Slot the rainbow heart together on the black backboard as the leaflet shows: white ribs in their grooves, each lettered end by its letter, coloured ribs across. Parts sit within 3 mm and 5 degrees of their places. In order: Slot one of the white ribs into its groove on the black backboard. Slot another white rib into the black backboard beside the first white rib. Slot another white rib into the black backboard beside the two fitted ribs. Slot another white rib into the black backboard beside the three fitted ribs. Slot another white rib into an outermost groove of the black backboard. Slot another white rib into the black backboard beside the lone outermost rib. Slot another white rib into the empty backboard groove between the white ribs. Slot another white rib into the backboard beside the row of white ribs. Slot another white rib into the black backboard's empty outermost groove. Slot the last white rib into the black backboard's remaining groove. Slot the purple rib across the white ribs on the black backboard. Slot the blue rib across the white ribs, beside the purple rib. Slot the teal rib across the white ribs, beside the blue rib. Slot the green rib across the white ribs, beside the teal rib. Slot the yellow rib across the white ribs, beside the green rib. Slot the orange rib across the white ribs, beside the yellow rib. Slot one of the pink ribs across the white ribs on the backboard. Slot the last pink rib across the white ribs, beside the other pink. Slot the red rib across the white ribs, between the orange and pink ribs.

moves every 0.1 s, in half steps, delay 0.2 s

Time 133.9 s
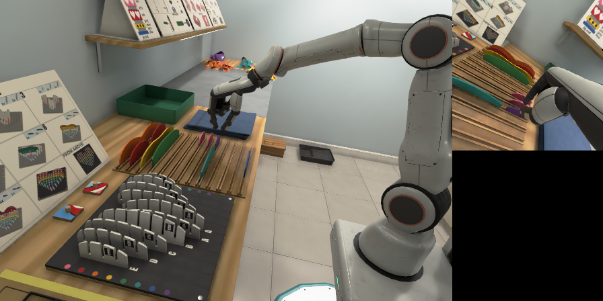C528 R506596481490600501404490525000t521551677i523581678m509562605r486557594l469555585e610505402

R499498498502500499500
hold
hold
R502498499
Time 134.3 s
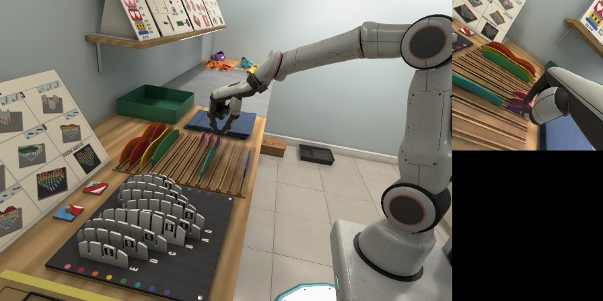C528 R506598481491600502404491526000t521551677i523581678m509562605r486557594l469555585e610505402

hold
hold
R500498497
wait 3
R503504500
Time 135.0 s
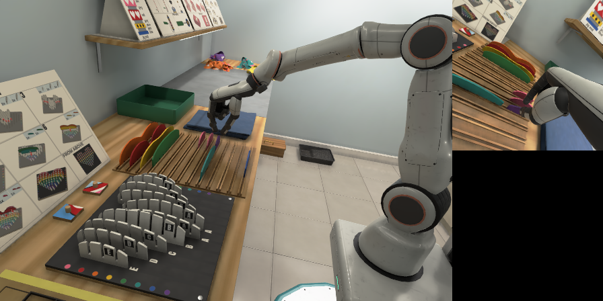C528 R506598480491600502404491526000t521551677i523581678m509562605r486557594l469555585e610505402

R501512502
R500520500
R502524499
R502526499
R502526499t500504500i500499501
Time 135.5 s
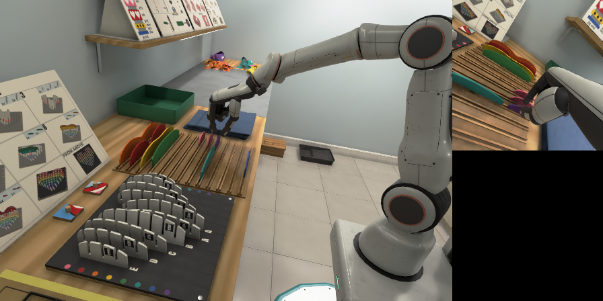C528 R506600481491600502404491526000t521551677i523581678m509562605r486557594l469555585e609505403

R502516499t500506500i500497501
R502506499t500506500i500495500
Rt500506500i501493500
Rt501504498i501494498l501500499
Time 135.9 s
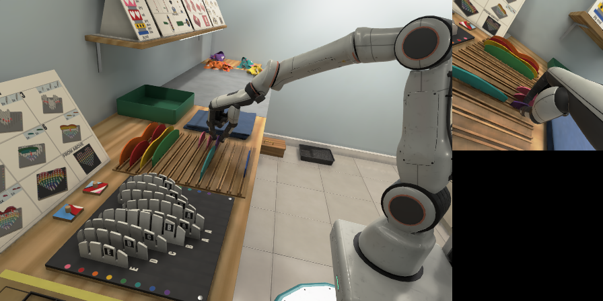C528 R506606481491600502404491526000t521554677i523581679m509562605r486557594l469555585e608506404

Rt501510496i502489496m500500496r500501497l501501497
Rt502515494i503485494m500499495r500500496l501501496
Rt501516494r500500496l501501496
Rt501515495m500500495r500500496l501501496
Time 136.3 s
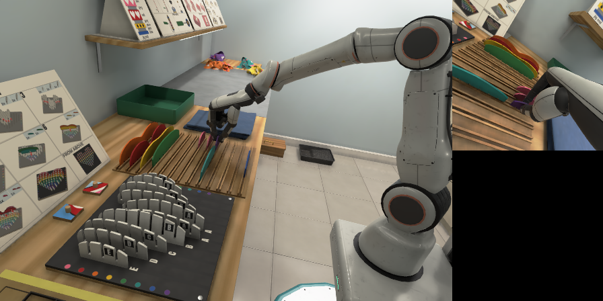C528 R506606481491600502404491526000t521556677i523577679m509562604r486557593l470555584e608506404

Ri501485494m500500495r500500496l501501497
Rr500500496l500501497
R502494499m500500496r500501496l500500497
R502472499t502515495m500500496r500501496l500501497
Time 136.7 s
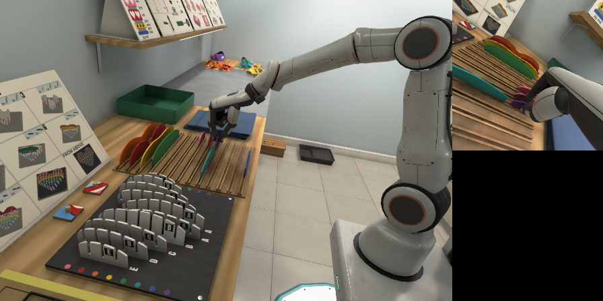C528 R506606481491600502404491526000t522557676i524577678m509562597r486557588l470557579e608506404

R500444500
R500418500m500501496r499501497l500501497
R501404494
R499418463m500501497r499502498l500501498
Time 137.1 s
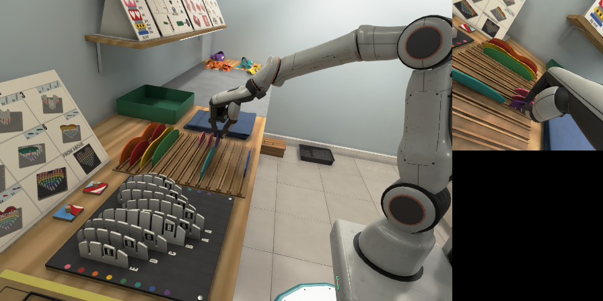C528 R506600481491600502404490526000t521557676i523577678m509562593r487558583l470558575e609505403

R495442428
R492466405
R492482398m500501499r500502499
R491492396
